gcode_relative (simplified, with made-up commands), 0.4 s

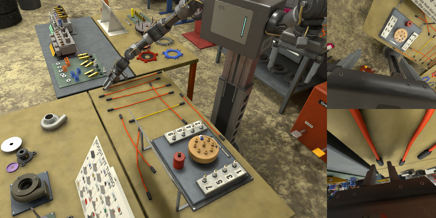R 517 -655 827, 68 -19 -71, 28 96 1, 32. L 472 422 1451, 0 0 -100, 0 -100 0, 110. Base. Camera 1221 587 1876, -53 -51 -68, -70 71 2

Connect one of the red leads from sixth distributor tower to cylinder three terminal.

T1 G91 G1 X0.1 Y0.7 Z-10.4
